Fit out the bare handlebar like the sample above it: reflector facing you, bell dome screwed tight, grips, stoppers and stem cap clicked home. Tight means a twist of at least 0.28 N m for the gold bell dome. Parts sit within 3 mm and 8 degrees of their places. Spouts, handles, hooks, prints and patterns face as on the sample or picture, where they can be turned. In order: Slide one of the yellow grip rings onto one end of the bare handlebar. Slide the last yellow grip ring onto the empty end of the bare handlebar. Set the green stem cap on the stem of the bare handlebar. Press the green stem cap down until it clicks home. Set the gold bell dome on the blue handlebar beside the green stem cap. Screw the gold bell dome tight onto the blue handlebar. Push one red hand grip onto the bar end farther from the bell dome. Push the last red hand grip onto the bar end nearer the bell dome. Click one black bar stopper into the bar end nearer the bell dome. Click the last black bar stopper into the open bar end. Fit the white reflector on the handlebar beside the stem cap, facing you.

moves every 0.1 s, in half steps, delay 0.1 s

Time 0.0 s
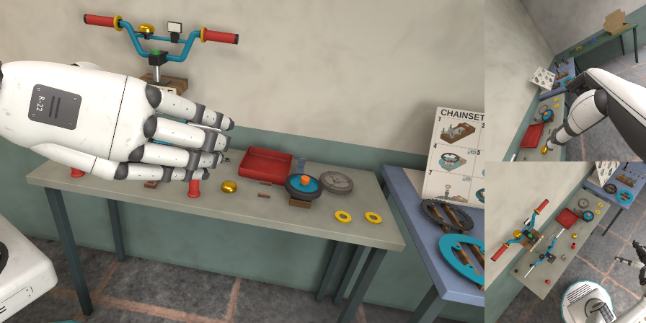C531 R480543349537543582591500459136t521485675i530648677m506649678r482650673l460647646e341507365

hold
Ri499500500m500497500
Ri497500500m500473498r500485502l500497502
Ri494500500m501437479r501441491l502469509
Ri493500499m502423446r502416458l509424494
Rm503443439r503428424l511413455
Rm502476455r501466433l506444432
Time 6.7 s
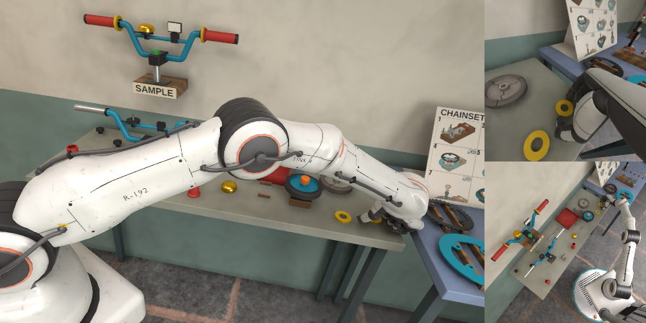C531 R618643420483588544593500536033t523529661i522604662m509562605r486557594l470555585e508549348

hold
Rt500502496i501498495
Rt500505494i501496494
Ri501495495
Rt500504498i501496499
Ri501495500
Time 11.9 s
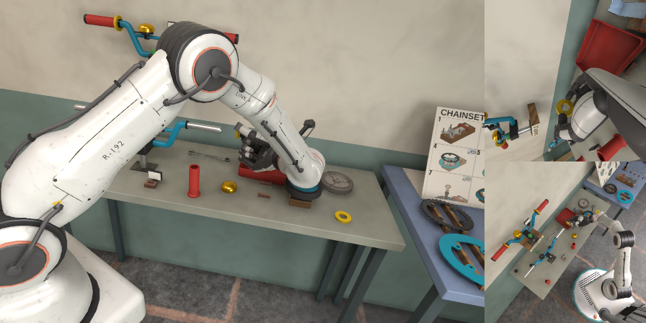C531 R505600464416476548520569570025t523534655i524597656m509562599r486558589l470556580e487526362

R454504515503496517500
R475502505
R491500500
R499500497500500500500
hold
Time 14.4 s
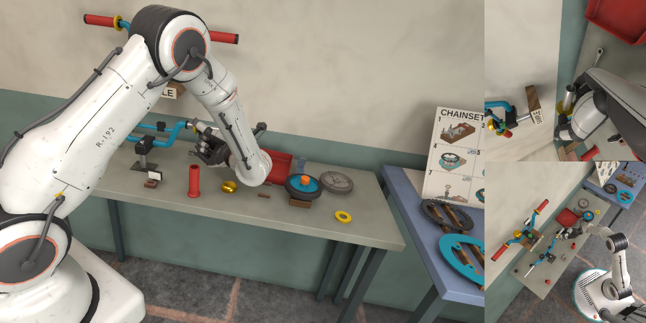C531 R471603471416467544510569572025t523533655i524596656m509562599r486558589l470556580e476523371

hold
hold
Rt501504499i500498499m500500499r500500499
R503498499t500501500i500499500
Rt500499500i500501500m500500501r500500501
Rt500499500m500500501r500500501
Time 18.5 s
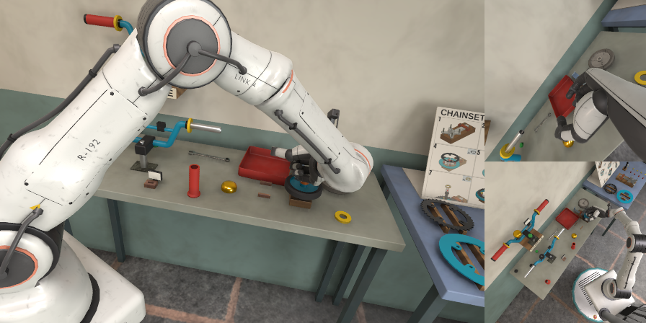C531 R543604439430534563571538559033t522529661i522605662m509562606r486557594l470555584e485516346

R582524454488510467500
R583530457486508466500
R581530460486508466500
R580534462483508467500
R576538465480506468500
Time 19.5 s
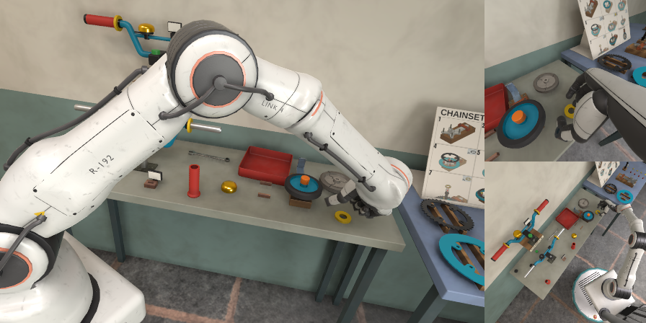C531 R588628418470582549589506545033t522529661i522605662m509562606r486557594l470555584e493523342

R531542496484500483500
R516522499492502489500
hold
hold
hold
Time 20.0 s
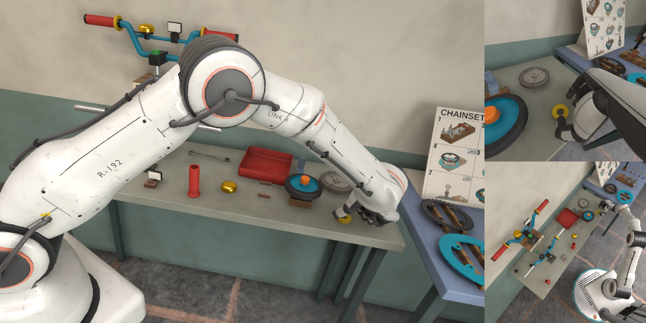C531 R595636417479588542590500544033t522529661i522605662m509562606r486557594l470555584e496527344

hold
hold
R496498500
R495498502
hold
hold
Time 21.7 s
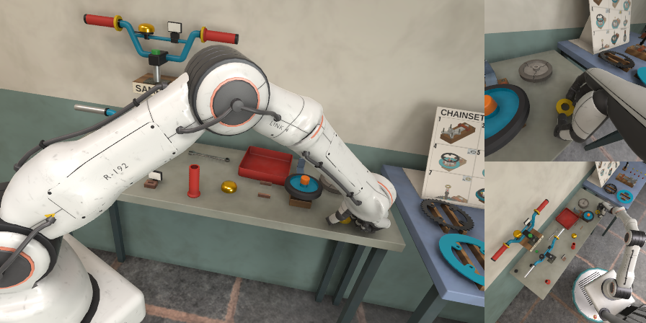C531 R593644419479589541589500545026t524533655i524598656m509562606r486557594l470555584e498531346

Rt500503500i501497499m500500496r500500496l500501497
Rt500503498m500500496
Rm500500497r500500497l501500498
Rt500504497i500495499m500500498
Rt500504498l501500499
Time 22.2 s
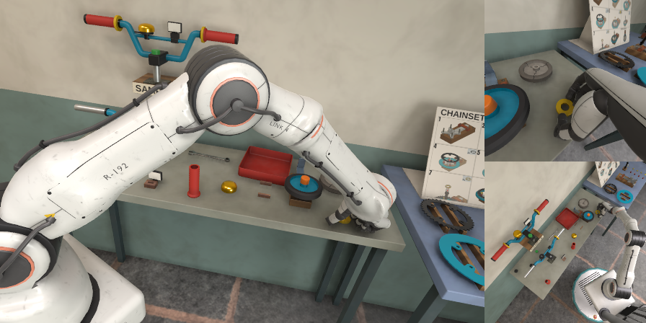C531 R593645419479589541589501545025t524533655i524598656m509562601r486557590l470556581e498531346

Rm500500499r500501499
hold
hold
R496474500
R494448499500498500500
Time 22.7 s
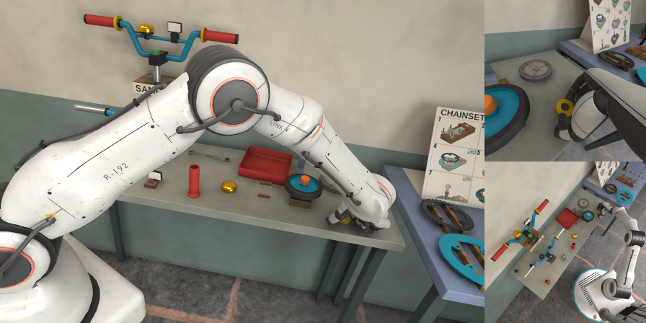C531 R593643419479589541589501545025t524534654i524597656m509562600r486558589l470556580e498530346

R486428502499494502500
R476428503498490504500t501506499i501495499m500500499r500500499l500501499
R464430509497488505500
R455432513495486506500t501507499i501494498m500500498r500501498l500501498
R445438519493484505500
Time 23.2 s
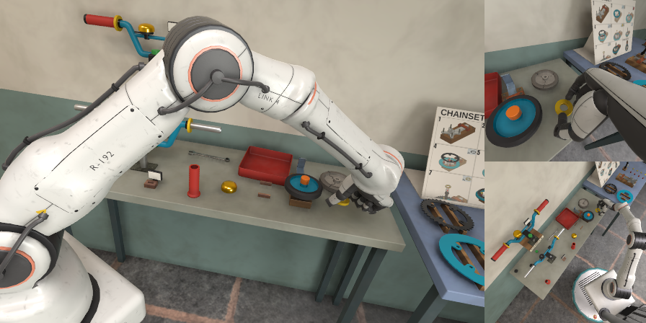C531 R585625421473589537585504552023t524535655i524596657m509562598r486558588l469557579e490521345

R438446525492482507500t500508498i501492497m500500497r500501497l501500498
R432454528490480506500
R428460531488480505500t500510497i501491497m500500498l501500498
R418462534486478506500i502490497m500500498r500501498
R409464539484476505500
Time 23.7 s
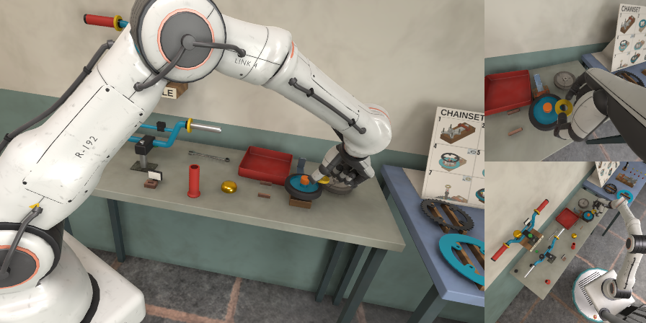C531 R569614427465590525576512564023t524535655i524596657m509562595r486559585l470557577e483515346

R406466540480476503500t501511497i502489496m500501498r499501498l500501499
R404468539480476503500
R399468541481474502500t501513496i502487495m500501498r499501498l500501498
R400472539480474499500
R398472538480476499500
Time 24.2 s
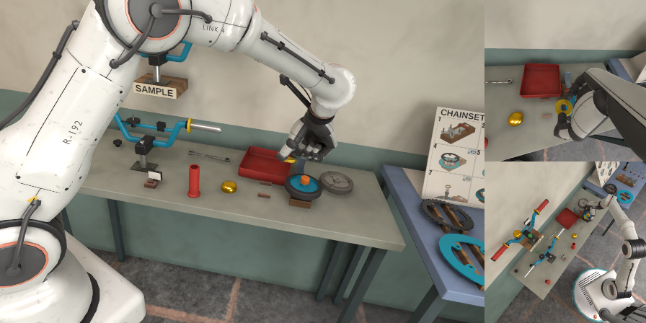C531 R540605437462592498559526576024t525535655i524596657m509563592r485560582l469559575e469507351

R398474538480476499500t501514495i502486494m500500498r500501498l500500499
R396474537479476498500
R394474536479478496500
R395474534480478495500t501515495i503485494m500500498r500501498l501501499
R393474533481478493500
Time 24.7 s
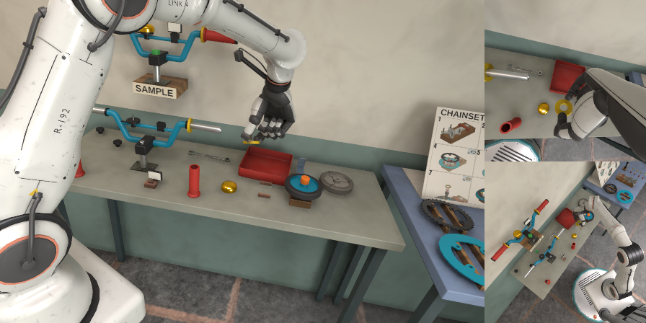C531 R513598445469591474545538581024t525535655i524596657m509563590r486561580l469559573e457504355

R392474533481480493500
R395476530484480492500
R396478528485480490500
R393478526485482490500
R393476524486484488500
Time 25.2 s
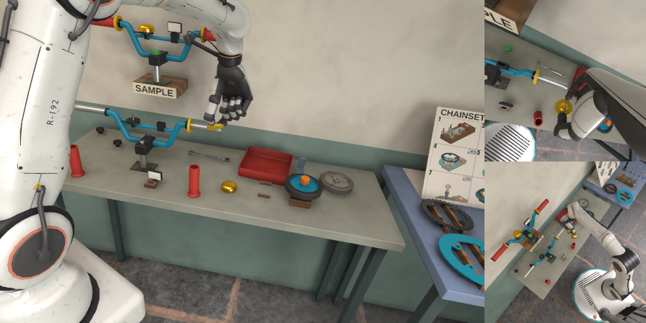C531 R488593451483589457535546582024t525535655i524596657m509563589r486562579l469560572e448502358

R392478524487484487500
R390482523489484486500
R392486519489486486500
R394488518490486484500
R390492518490486484500
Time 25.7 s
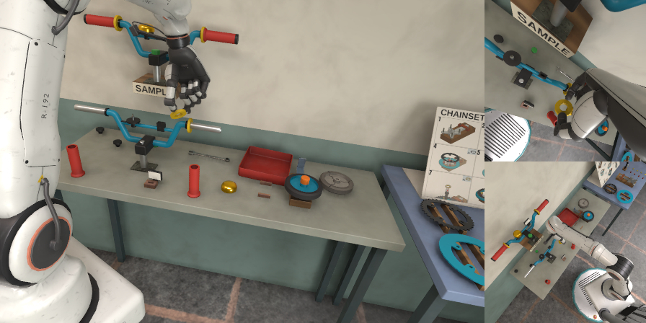C531 R460588457502584447531550581024t525535655i524596657m509563589r486562579l469560572e437502361

R393494517493486483500
R390496518496486482500
R392496519498488481500
R390496518501488480500
R392500519504488479500
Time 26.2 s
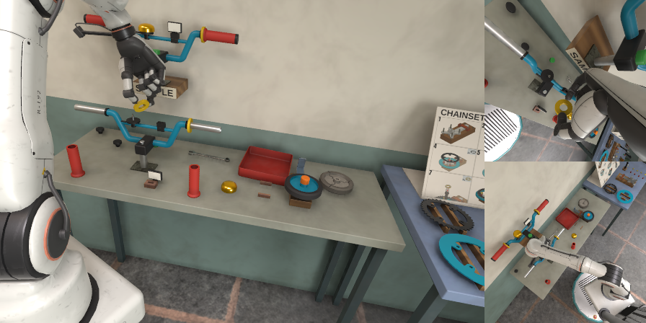C531 R428586463527579445530547583024t525535655i524596657m509563589r486562579l469560572e422506368

R393500522506486479500
R392502524509486478500
R394504523514488478500
R396506524516488477500
R396506524516486477500
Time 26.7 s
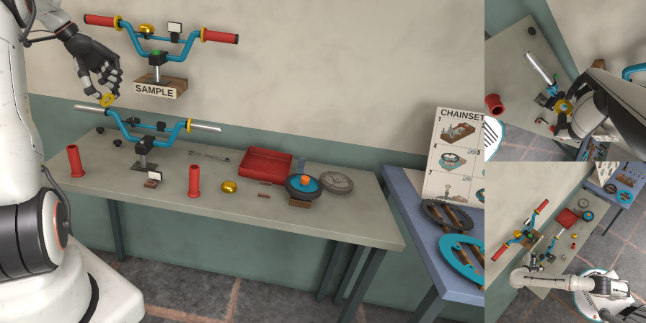C531 R402587470548576456528534590024t525535655i524596657m509563589r486562579l469560572e410511373

R398508524518486478500
R402512525521486477500
R418514521520488479500
R430516518519490480500
R444518518518490482500
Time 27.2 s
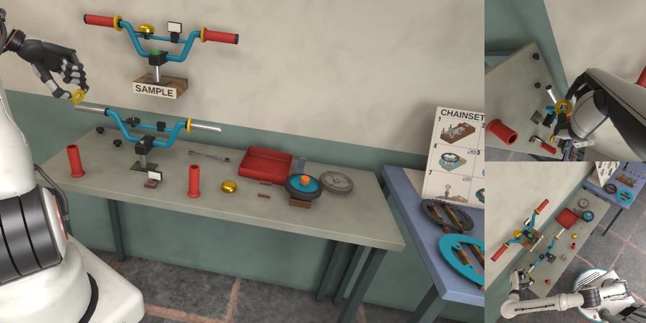C531 R377590478568570476522511597024t525535655i524596657m509563589r486562579l469560572e392521377

R448524519518490482500
R458528517517492480500
R467532517517494480500
R477530515516494481500
R487528513514496480500
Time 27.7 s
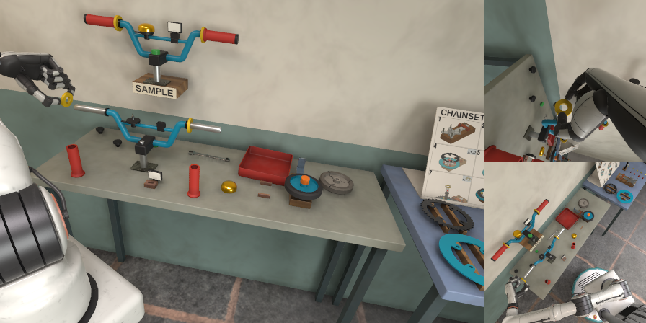C531 R365597484582557494515490598024t525535655i524596657m509563589r486562579l469560572e379536380

R497526510514500480500
R506528510516502481500
R520518505513502484500
R527512500510504489500
R521502499
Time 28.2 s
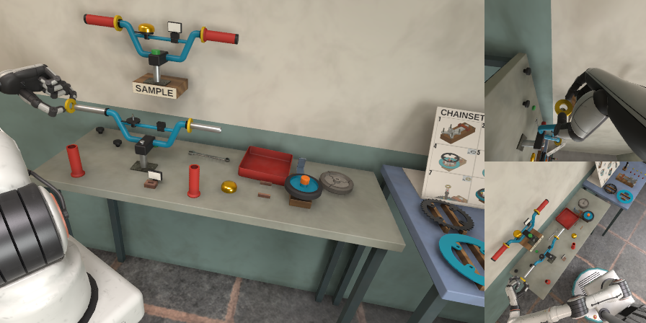C531 R367602487589545499514475596024t525535655i524596657m509563589r486562579l469560572e375543383

Rt501513496i502487494m500501500
Rt500508498i501491496l500500499
Rt500507498i501492496
hold
hold
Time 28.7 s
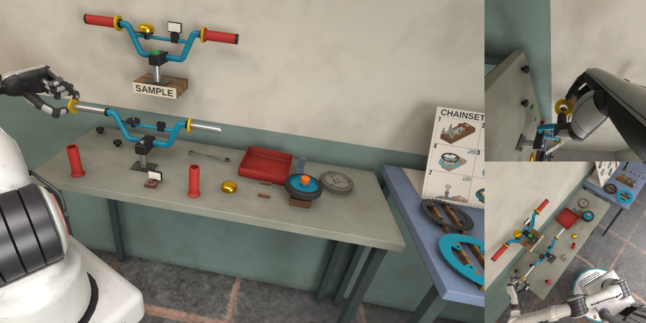C531 R368602487590545499514475596024t525534656i524596656m509564589r486561579l468560572e375544383

R504498497i501493497
R506498496
hold
hold
R502498496
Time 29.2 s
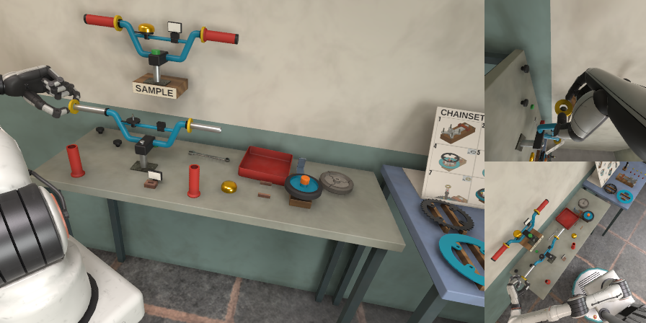C531 R369602487589545499514475596024t525534656i524596656m509564589r486562579l468560572e376543383

hold
hold
R502498496499496497500
R503498495499492497500
R504498496
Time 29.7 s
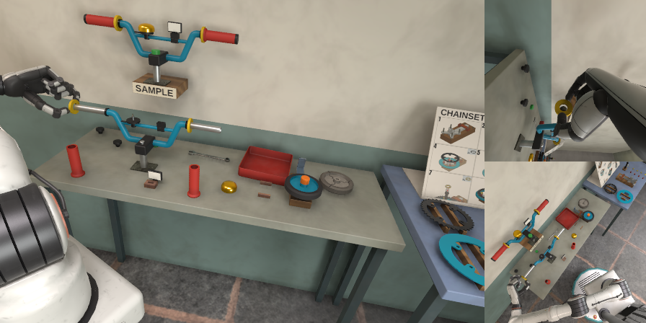C531 R369602486590543500512475596024t525534656i524596656m509564589r486562579l468560572e376542382

R508498497
R511498496
R512498495
R508498497
hold
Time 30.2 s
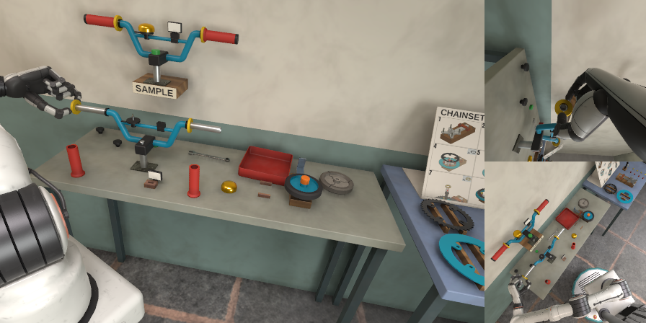C531 R371602486590544502510475596024t525534656i524596656m509564589r486562579l468560572e377539381

hold
hold
R523498494
R547498490
R562498489
R562498489
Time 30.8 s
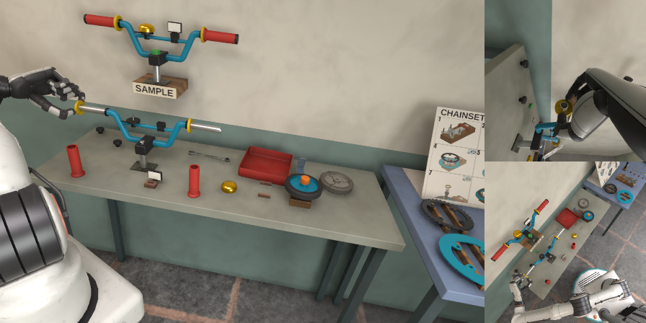C531 R377602485590543502510475596024t525534656i524596656m509564589r486562579l468560572e381533380

R562498489
R562498489l501500501
R562498489
R555498490i501493498
R530498493
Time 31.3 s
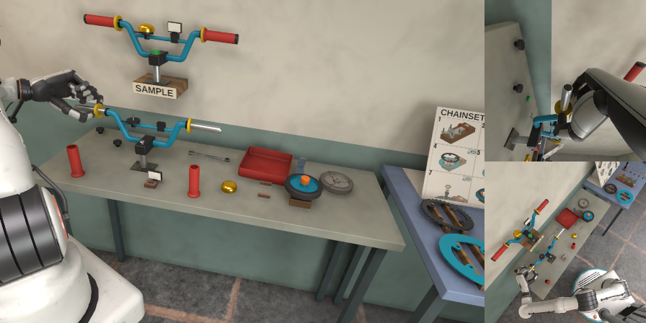C531 R392602483590544502510475596024t525534656i524595656m509564589r486562579l469560572e388525378

R511498496
Rt500508497
Rt500507498
Rt500506498i501495498
R498498499t500502499i500498499
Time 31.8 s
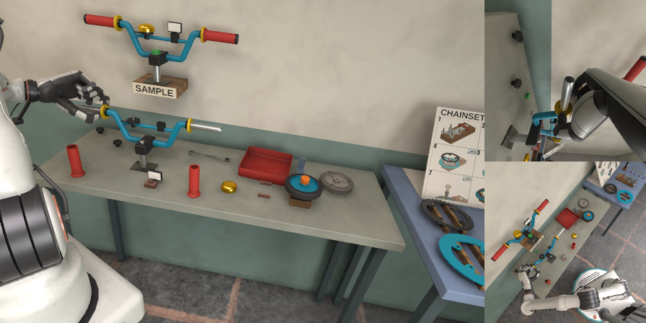C531 R396602482590544502510475596024t525535655i524596657m509564589r486562579l469560572e390523377

Rt500499500i500501500
Rt500498500
Rt500497500i500503500
Rt499497500i499505500m500499503r500499502l500499502
Rt499499500m500498509r500497505l501497504
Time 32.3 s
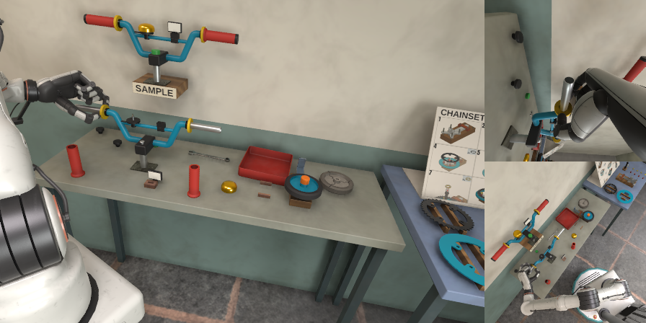C531 R396602482590544502510475596027t524532655i524597657m509564589r486562579l469560572e390523377

Rm500497511r500497509l501497508
Rm500498510r500499506l501499505
Rm500500507r500499503l501499503
R498498499m500501505r500500503l501500502
R479498501t500501499i500499500l500500502
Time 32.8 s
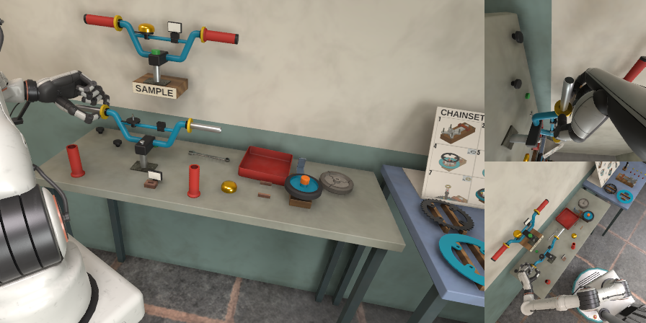C531 R396602482590544502510475596028t524532655i523601657m509562604r486558588l469556580e390523377

R457500505m500500502r500500503l500500502
R443500507r500500503l500500502
R440498508t500504500i500498500r500499504l501499503
R438498507t501506500i501495500r500499503
R437498509i501495500
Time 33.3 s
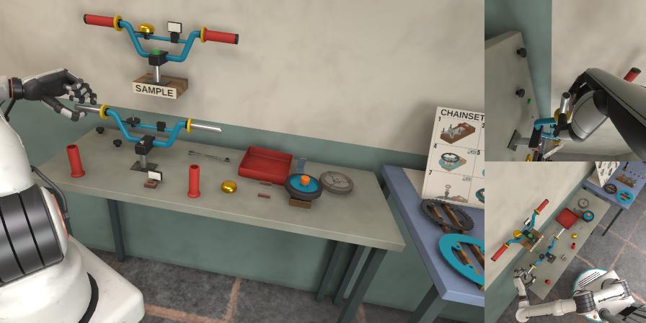C531 R381602484590544501511475596023t524536655i524598657m509562605r486558594l470555584e382532380

R437498509t500503499i500498499m500500499
R437498509t500499500i500498500m500500501
R448500510502500505500t499499500i500497499m500500499
R459502511504502511500t500504499i501493498m500500497r500500497l501501498
R489508517505508521500t500501500i500499500m500501500r500499500l501500500
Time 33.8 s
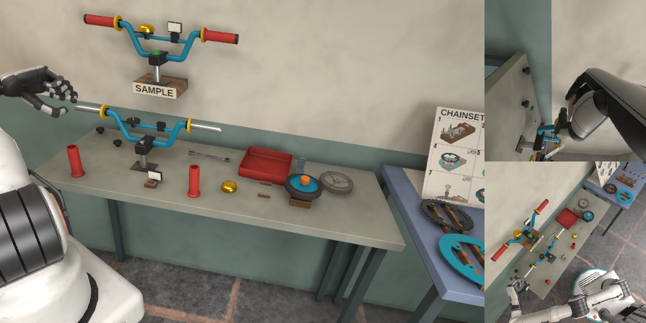C531 R365603487588547501513475596018t524538654i524593656m509562604r486557593l470555584e375543382

R518520527505514530500i500502501m500500501l500500501
R545530534504518531500t500499501r500500502
R559538534503522529500m500500501
R570544535503524529500
R576546532504524527500
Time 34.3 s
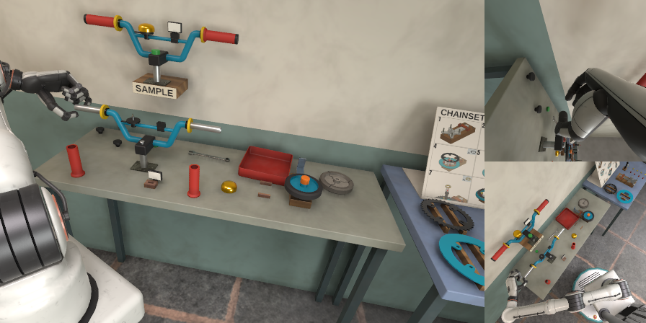C531 R375614495572568487537478591018t524539655i524595656m509562605r486557594l469555585e381549390

R579544526505524525500
R582544524505526525500
R584540520503528524500
R586536517503528524500
R588536511502528523500
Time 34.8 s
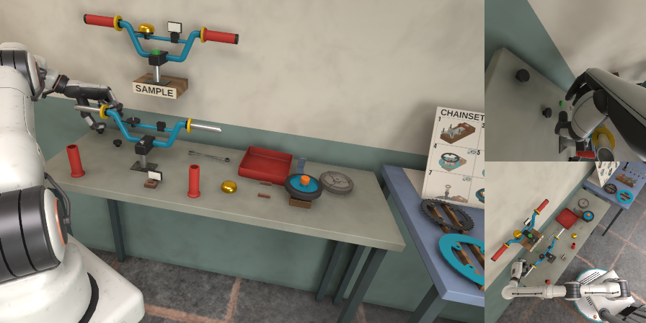C531 R394625501552582475560486579018t524539655i524595657m509562605r486557594l469555585e390551397

R589536507503528521500
R585536505503526520500
R583536504503526520500
R572526503504518513500
R563518500503510508500
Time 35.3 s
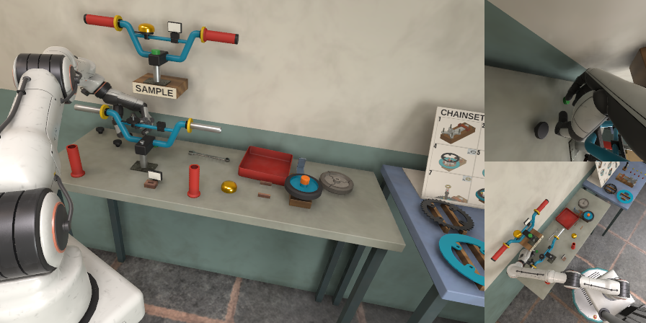C531 R416637503527590466580499561018t524539655i524595657m509562605r486557594l469555585e404553404

R556512499503504504500
R552510499
R532504498
hold
hold
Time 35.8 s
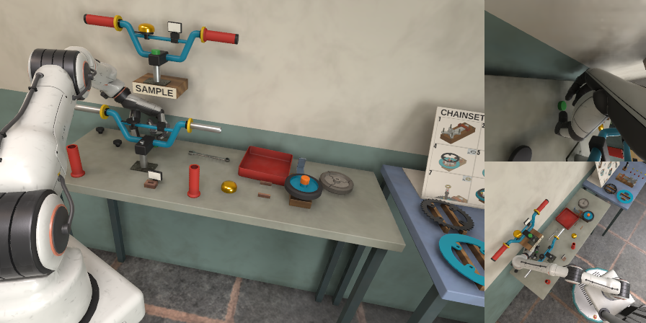C531 R428640504523591466581501558018t524539655i524595657m509562605r486557594l469555585e411550405

hold
hold
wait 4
R503508495
R508518493
R513522496
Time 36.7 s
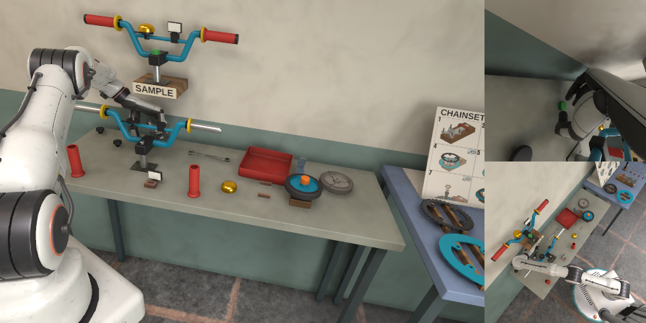C531 R428641503524591467581500558018t524539655i524595657m509562605r486557594l469555585e411550405

R515520497t500503500i500497500
Rt500506500i500495500
R504504496t501505500
Ri500496501
R500504496500500500500i500496501
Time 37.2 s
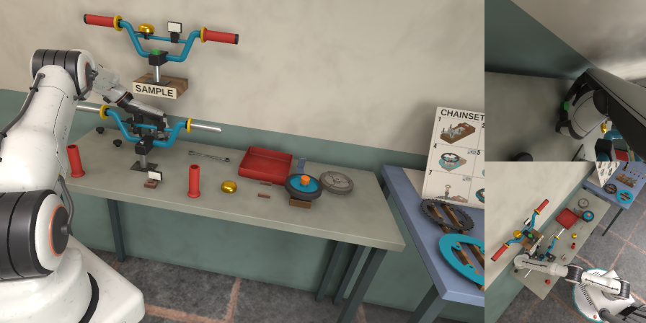C531 R431644504524591467581500558011t524544654i525591656m509562605r486557594l469555585e412551405

Rt500497500i500501501
Rt500500499i500499499m500500499r500500498l501500499
Rt501503498i501496498m500500496r500500496l501500496
Rt501507498i501492498m500499495r500500496
Rm500500495r500500496l501501496
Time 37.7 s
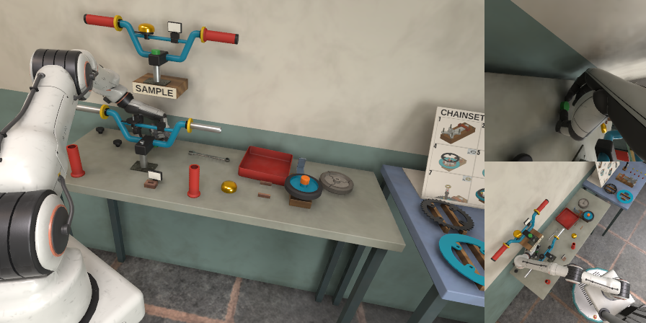C531 R431644503524592468581499558011t524543654i525589655m509562604r486557593l470556583e412551405

Rm500500495r500500496l501501496
Rt501506499m500500496r500500496
Rm500500496r500501496l500501497
Ri501494498m500500496r500501496l500501497
hold
